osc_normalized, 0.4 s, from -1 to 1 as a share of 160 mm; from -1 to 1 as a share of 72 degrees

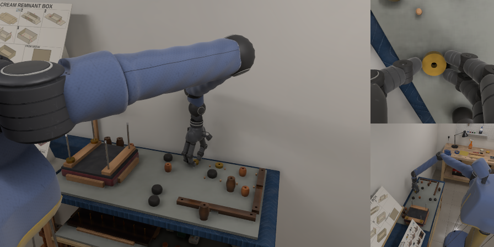R 871 -337 38, 0 0 -100, -90 43 0, 32, tips 0 -27 177, 15 27 179, -15 28 179. Base. Camera -352 -666 801, 87 27 -41, 30 -95 1

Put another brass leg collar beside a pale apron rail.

[-0.001, -0.002, -0.001, 0.000, 0.000, 0.000, 0.82, 0.000, 0.076, -0.026, 0.000, -0.071, -0.018, 0.000, -0.067, -0.019, 0.000, 0.000, 0.000]
